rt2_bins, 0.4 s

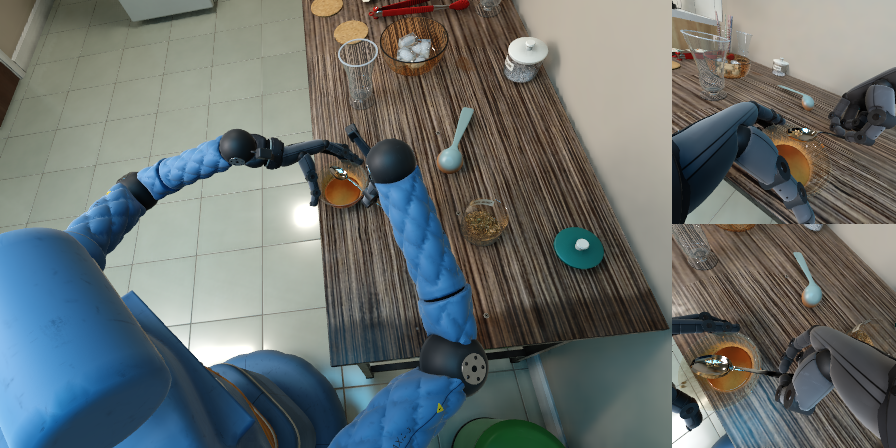R 635 -22 68, -35 37 -86, 85 -27 -46, 0, tips 17 35 107, 24 52 109, 6 44 65, -13 42 58. L 640 82 48, 0 -77 -64, -100 0 -1, 96, tips 18 30 112, 29 -107 123, 6 -105 125, -17 -102 121. Camera 345 -271 741, 27 37 -89, 64 -76 -13

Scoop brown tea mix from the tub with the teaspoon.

0 128 128 128 128 128 128 255 128 128 128 128 128 128 128 128 128 128 128 128 128 128 128 128 128 128 0 128 128 128 128 128 128 128 128 128 128 128 128
